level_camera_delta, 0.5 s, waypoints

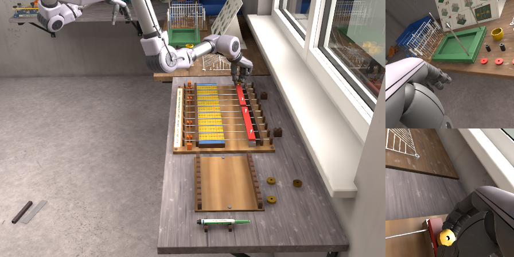R 195 692 1492, -1 100 0, 68 1 73, 20, tips 15 29 124, 22 64 125, 5 64 126, -12 43 56, -28 41 51. L -393 553 1974, 0 100 0, -64 0 -77, 96, tips 15 12 123, 26 -105 124, 5 -106 125, -16 -106 122, -40 -102 103. Base. Camera 743, -1 53 85, 100 1 0

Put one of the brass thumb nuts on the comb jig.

R500501500499623498486t501509498i500495499m500496499r500499501l500499501 L500501500500500500500t500500500i500500500m500500500 B500500500
